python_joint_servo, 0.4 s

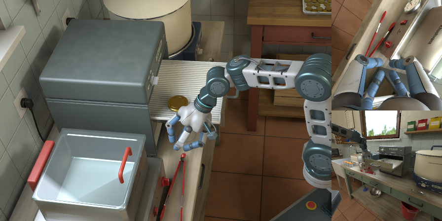R joints -12 76 6 109 -27 38 12, 522 -294 191, 48 -18 -86, 47 -77 43, 29, tips 0 -27 157, 21 0 156, 0 22 156, -22 0 156. Torso joints 591. Camera 1002 530 1326, -33 -61 -72, -82 56 -10
arm.servo_j([-0.213, 1.331, 0.103, 1.903, -0.466, 0.671, 0.214])
arm.gripper.move(0.029)
arm.move_thumb(0.000, -0.027, 0.157)
arm.move_index(0.021, 0.000, 0.156)
arm.move_middle(0.000, 0.022, 0.156)
arm.move_ring(-0.022, 0.000, 0.156)
torso.move(0.591)

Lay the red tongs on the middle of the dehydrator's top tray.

arm.servo_j([-0.252, 1.285, 0.157, 1.926, -0.376, 0.644, -0.078])
arm.gripper.move(0.030)
arm.move_thumb(0.000, -0.025, 0.157)
arm.move_index(0.025, 0.000, 0.157)
arm.move_middle(0.000, 0.025, 0.157)
arm.move_ring(-0.025, 0.000, 0.157)
